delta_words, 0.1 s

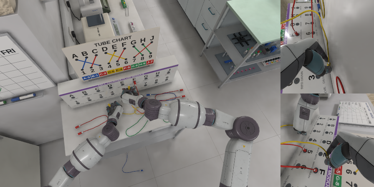R -66 916 474, -7 50 86, -100 -5 -5, 0, tips 16 45 153, 25 72 155, 9 56 79. L -210 1105 440, -58 50 64, -72 6 -69, 8, tips 21 -38 153, 24 -78 155, 9 -54 93. Base. Camera 2002, 0 90 44, 100 0 0

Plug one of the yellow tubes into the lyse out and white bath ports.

R right 0t503512497i501488496m500500500 L down 3 near 1 close 1t499500500i500500500m500500500 B500500500
